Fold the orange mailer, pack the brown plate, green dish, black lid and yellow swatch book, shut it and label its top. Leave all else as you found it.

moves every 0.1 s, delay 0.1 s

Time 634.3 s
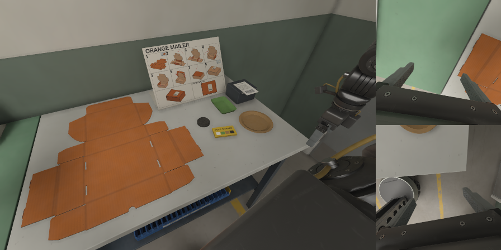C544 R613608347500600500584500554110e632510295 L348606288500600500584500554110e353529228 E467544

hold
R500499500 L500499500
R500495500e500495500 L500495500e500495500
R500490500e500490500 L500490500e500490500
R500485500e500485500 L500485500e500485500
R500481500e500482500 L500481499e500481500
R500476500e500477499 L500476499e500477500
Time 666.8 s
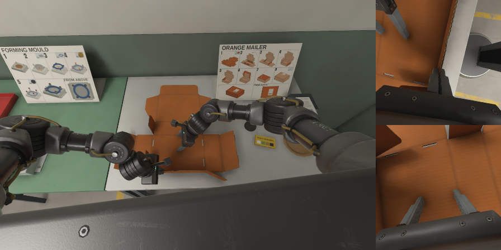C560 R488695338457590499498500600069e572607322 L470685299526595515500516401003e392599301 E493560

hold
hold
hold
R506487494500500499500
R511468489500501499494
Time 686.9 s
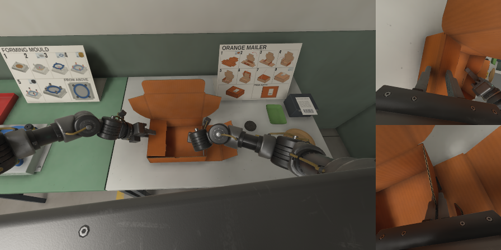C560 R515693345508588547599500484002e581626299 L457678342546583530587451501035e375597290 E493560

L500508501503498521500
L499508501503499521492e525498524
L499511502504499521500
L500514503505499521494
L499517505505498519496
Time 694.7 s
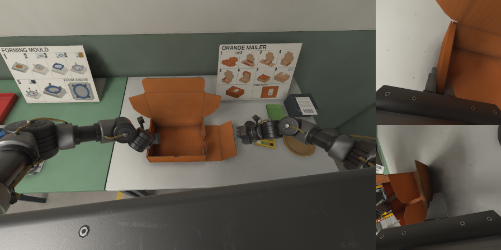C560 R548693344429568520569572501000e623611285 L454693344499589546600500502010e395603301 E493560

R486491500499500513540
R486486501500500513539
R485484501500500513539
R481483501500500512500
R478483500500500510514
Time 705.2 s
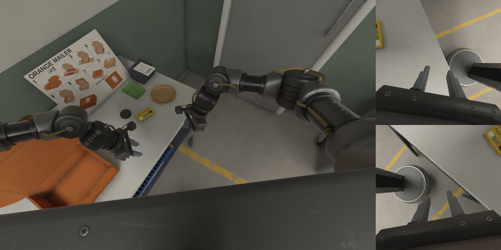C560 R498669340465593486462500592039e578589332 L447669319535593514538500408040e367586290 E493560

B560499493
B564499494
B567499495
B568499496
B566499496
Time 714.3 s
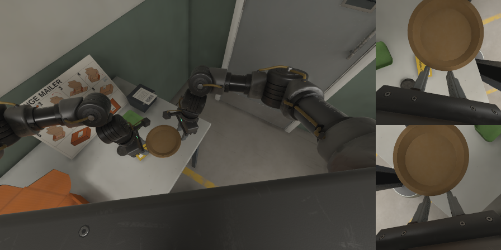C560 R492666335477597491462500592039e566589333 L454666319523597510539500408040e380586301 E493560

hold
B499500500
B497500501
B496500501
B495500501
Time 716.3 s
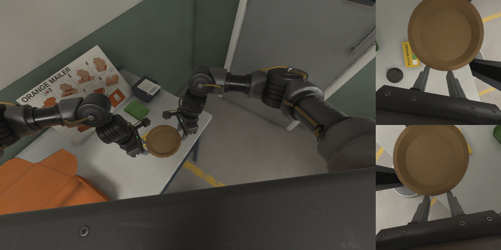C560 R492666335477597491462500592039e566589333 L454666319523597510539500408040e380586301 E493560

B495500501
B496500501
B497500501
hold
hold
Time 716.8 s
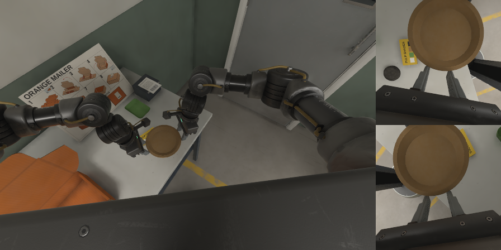C560 R492666335477597491462500592039e567589333 L454666319523597510539500408040e380586301 E493560

B498500500
hold
B496500501
B495500502
B493500502
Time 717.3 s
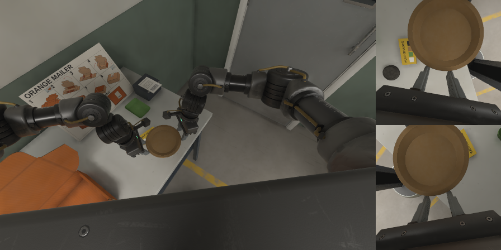C560 R492666335477597490462500592039e566589333 L454666319523597510539500408040e380586301 E493560

B493500502
B492500502
B491500503
B490500503
B490500503
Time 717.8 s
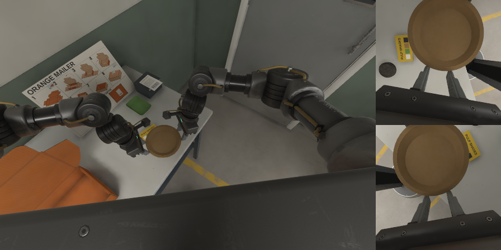C560 R492666335477597490462500592039e566589332 L454666319523597510539500408040e380586300 E493560

B489500503
B489500503
B489500503
B490500503
B490500503
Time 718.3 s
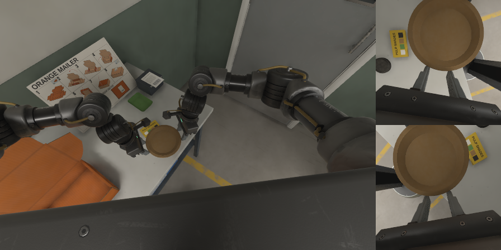C560 R492666335477597491462500592039e566589333 L454666319523597510539500408040e380586301 E493560

B490500503
B491500503
B493500502
B494500502
B494500501
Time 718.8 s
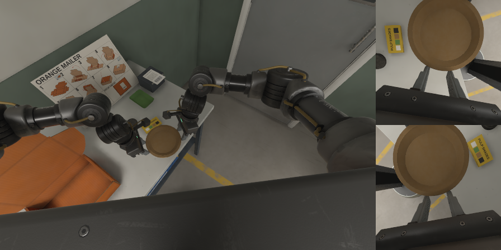C560 R492666335477597491462500592039e566589333 L454666319523597510539500408040e380586301 E493560

B495500501
hold
hold
B499500500
hold
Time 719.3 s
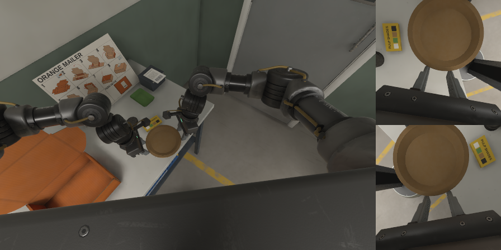C560 R492666335477597491462500592039e567589333 L454666319523597510539500408040e380586301 E493560

B497500501
B496500501
B494500502
B493500502
B492500503
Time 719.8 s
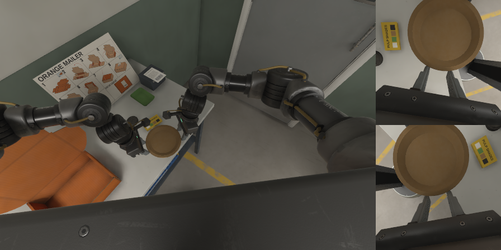C560 R492666335477597491462500592039e566589333 L454666319523597510539500408040e380586301 E493560

B492500503
B491500503
B490500502
B490500503
B490500503
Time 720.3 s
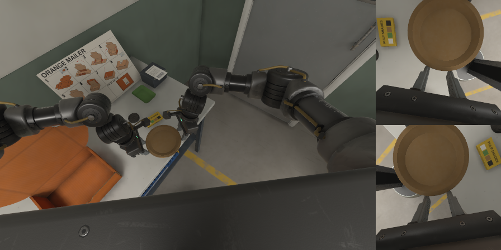C560 R492666335477597491462500592039e566589332 L454666319523597510539500408040e380586300 E493560

B489500503
B489500503
B490500503
B490500503
B491500503
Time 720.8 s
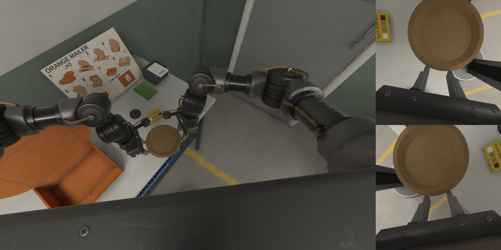C560 R492666335477597491462500592039e567589333 L454666319523597510539500408040e380586301 E493560

B491500503
B492500502
B493500501
B495500501
B496500501
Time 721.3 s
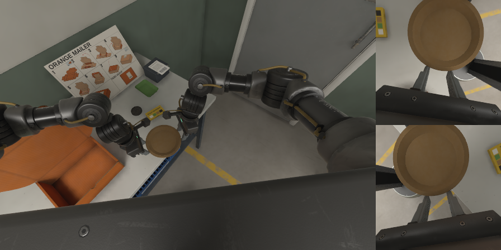C560 R492666335477597491462500592039e567589333 L454666319523597510539500408040e380586302 E493560

hold
hold
B499500501
B496500501
B494500502
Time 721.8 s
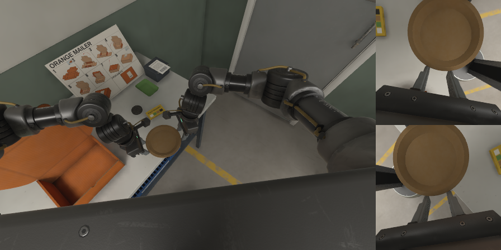C560 R492666334477597490462500592039e567589332 L454666319523597509539500408040e380586301 E493560

B492500502
B491500503
B491500503
B493500502
B494500501
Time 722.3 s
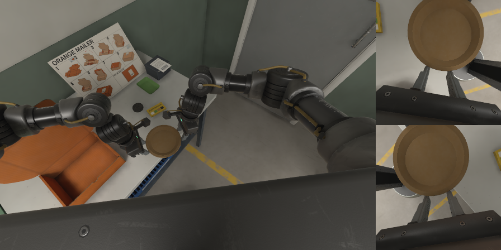C560 R492666335477597491462500592039e566589333 L454666319523597510539500408040e380586301 E493560

hold
B499500502
B501500504
B501500505
hold
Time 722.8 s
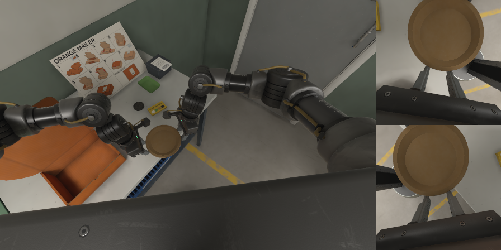C560 R492666335477597491462500592039e566589333 L454666319523597510539500408040e380586301 E493560

hold
B501500501
B501500503
B501500504
B501500505
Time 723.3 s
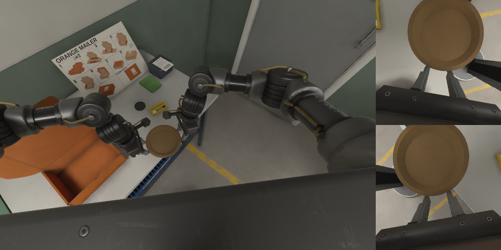C560 R492666335477597491462500592039e566589333 L454666319523597510539500408040e380586301 E493560

B502500506
B502500507
B502500508
B502500509
B503500510
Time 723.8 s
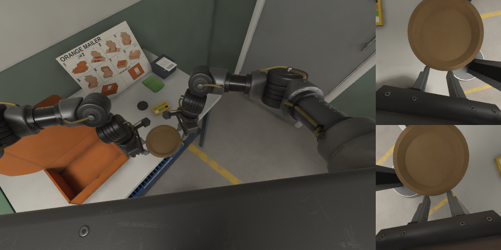C560 R492666335477597491462500592039e566589333 L454666319523597510539500408040e380586301 E493560

B503500511
B503500512
B503500513
B504500513
B504500514
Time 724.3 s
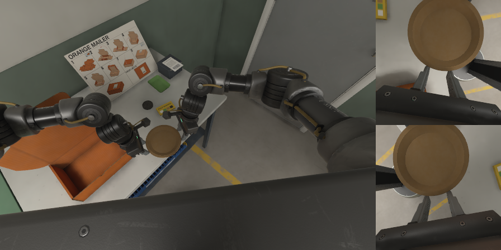C560 R492666335477597491462500592039e567589333 L454666319523597510539500408040e380586301 E493560

B504500514
B504500515
B504500516
B505500517
B505500517
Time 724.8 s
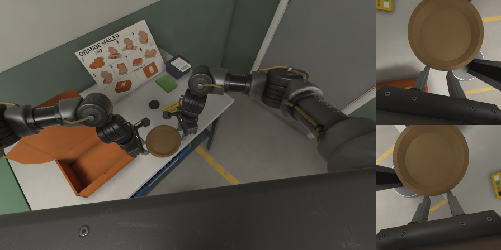C560 R492666335477597491462500592039e566589334 L454666319523597510539500408040e379586301 E493560

B505500517
B505500518
B505500518
B505500518
B505500518
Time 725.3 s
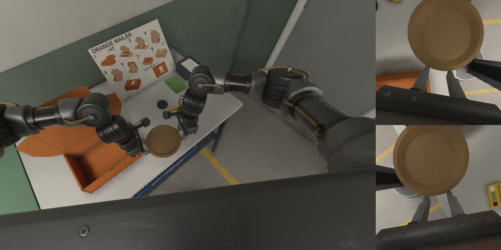C560 R492666335477597491462500592039e566589334 L454666319523597510539500408040e379586301 E493560

B505500519
B505500519
B505500518
B505500518
B505500519
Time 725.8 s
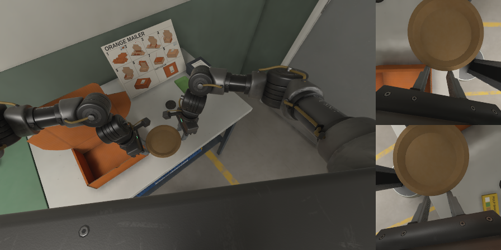C560 R492666335477597491462500592039e566589334 L454666319523597510539500408040e379586301 E493560

B505500518
B505500518
B504500517
B504500517
B505500517
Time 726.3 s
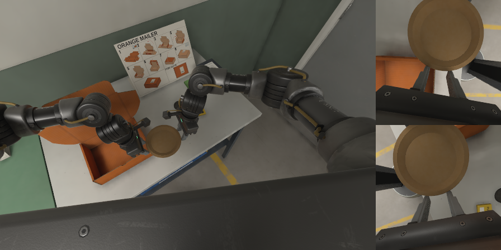C560 R492666335477597490462500592039e566589333 L454666319523597510539500408040e379586301 E493560

B505500516
B504500515
B504500515
B504500515
B504500514
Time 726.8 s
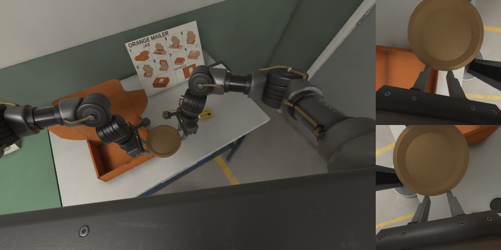C560 R492666335477597491462500592039e566589333 L454666319523597510539500408040e379586301 E493560

B503500513
B503500512
B503500511
B503500510
B503500509
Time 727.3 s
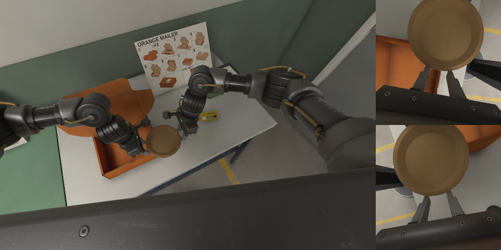C560 R492666335477597491462500592039e566589333 L454666319523597510539500408040e380586301 E493560

B502500508
B502500507
B502500507
B502500506
B501500504
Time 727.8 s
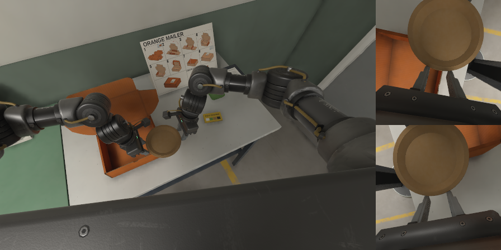C560 R492666335477597491462500592039e567589333 L454666319523597510539500408040e380586301 E493560

B501500503
hold
B500500501
B500500501
B500500502
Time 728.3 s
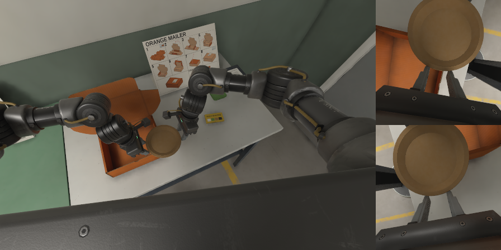C560 R492666335477597491462500592039e566589333 L454666319523597510539500408040e380586301 E493560

B501500503
L503499501 B501500505
B502500506
B502500508
B503500510
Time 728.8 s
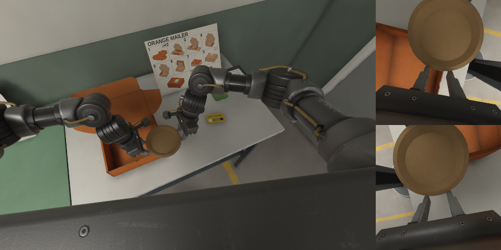C560 R492666335477597491462500592039e566589333 L454666319523597510539500408040e380586301 E493560

B503500511
B503500512
B504500513
B504500515
B504500516
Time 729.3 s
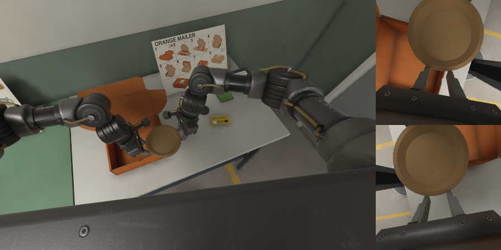C560 R492666335477597491462500592039e566589334 L454666319523597510539500408040e379586301 E493560

B504500516
B505500516
B505500517
B505500518
B505500518
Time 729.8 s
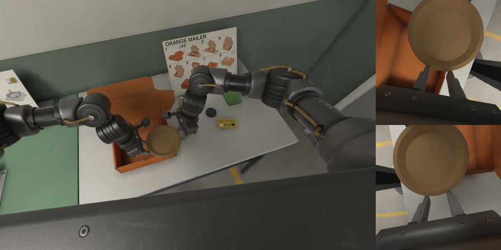C560 R492666335477597491462500592039e566589334 L454666319523597510539500408040e379586301 E493560

B505500519
B505500518
B505500518
B505500517
B504500517
